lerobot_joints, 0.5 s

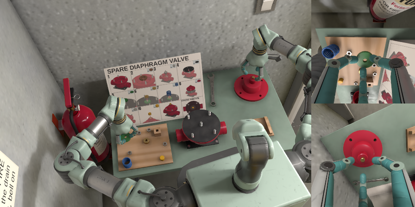R joints 85 43 -91 63 -122 101 50, 602 -375 117, 0 0 -100, -49 87 0, 49, tips 0 -32 146, 28 17 146, -28 16 146. L joints 76 49 -85 98 -132 103 38, 505 281 81, 0 0 -100, 93 36 0, 31, tips 0 26 146, 18 -12 145, -20 -11 145. Torso joints 385. Camera -220 238 1307, 57 -9 -82, -29 -95 -10
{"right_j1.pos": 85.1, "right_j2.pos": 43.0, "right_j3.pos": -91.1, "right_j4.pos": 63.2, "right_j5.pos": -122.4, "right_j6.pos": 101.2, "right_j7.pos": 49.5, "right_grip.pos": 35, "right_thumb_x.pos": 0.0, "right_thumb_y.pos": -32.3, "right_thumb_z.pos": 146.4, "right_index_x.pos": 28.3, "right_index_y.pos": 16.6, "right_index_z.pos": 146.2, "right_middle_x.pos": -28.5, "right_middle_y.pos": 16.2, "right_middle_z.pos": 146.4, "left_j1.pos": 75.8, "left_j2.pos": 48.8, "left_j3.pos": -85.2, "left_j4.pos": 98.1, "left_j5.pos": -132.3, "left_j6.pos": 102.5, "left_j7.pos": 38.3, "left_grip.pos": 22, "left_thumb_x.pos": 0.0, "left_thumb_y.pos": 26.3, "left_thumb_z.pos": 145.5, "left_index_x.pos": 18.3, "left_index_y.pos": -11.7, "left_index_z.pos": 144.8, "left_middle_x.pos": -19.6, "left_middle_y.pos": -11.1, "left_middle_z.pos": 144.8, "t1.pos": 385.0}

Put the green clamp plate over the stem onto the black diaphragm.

{"right_j1.pos": 85.1, "right_j2.pos": 42.9, "right_j3.pos": -91.1, "right_j4.pos": 63.1, "right_j5.pos": -122.4, "right_j6.pos": 101.1, "right_j7.pos": 49.5, "right_grip.pos": 35, "right_thumb_x.pos": 0.0, "right_thumb_y.pos": -32.4, "right_thumb_z.pos": 146.3, "right_index_x.pos": 28.3, "right_index_y.pos": 16.7, "right_index_z.pos": 146.1, "right_middle_x.pos": -28.6, "right_middle_y.pos": 16.2, "right_middle_z.pos": 146.3, "left_j1.pos": 84.7, "left_j2.pos": 42.6, "left_j3.pos": -84.0, "left_j4.pos": 105.5, "left_j5.pos": -130.8, "left_j6.pos": 113.8, "left_j7.pos": 45.9, "left_grip.pos": 12, "left_thumb_x.pos": 0.0, "left_thumb_y.pos": 14.5, "left_thumb_z.pos": 141.1, "left_index_x.pos": 5.4, "left_index_y.pos": -3.4, "left_index_z.pos": 138.0, "left_middle_x.pos": -5.9, "left_middle_y.pos": -2.8, "left_middle_z.pos": 137.9, "t1.pos": 385.0}
